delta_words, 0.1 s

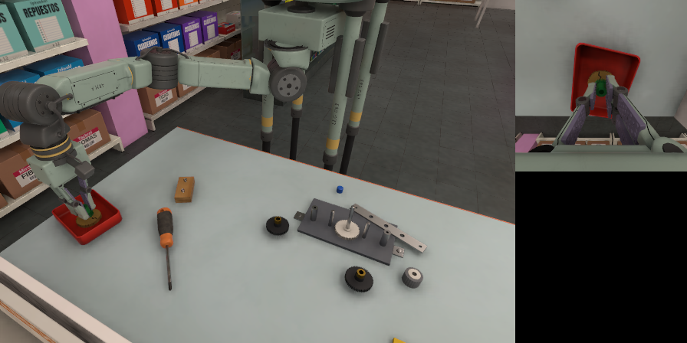R -385 473 469, 0 100 0, -45 0 -89, 15. Base. Camera 520, 0 63 78, 100 0 0

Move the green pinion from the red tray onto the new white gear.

R up 6 tipaway 0 close 5 B500500500
